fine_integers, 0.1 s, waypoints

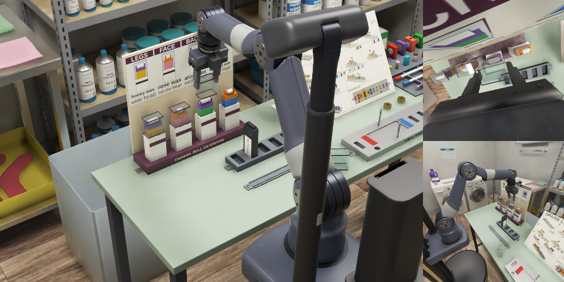R 643 -61 240, 17 0 -99, -3 -100 0, 57. Base. Camera -764 875 1245, 67 -45 -59, -57 -82 -2
64305,-6063,23973,-31277,454,-2715,5748,0,0,0

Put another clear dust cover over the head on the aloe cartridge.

65222,-6199,23375,-31300,418,-2815,5450,46,13,-2
